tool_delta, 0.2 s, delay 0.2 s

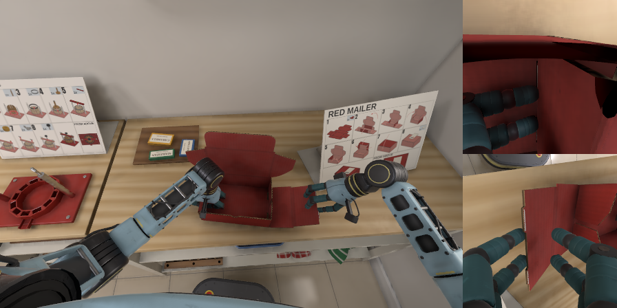R 258 610 256, -48 88 5, -87 -48 9, 28, tips 18 -23 131, 19 21 131, -19 21 131, -19 -22 131. L -90 699 291, -12 99 2, -99 -12 11, 6, tips 19 14 108, 19 -8 104, -19 -9 104, -19 14 108. Base. Head 6 54. Camera 690, 0 81 59, 100 0 0

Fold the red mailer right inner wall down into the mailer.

R499473542506500500515t500493500i500509500m500509500r500492500 L501500509500501500499t500497499i500499503m500499503r500497499 B500500500
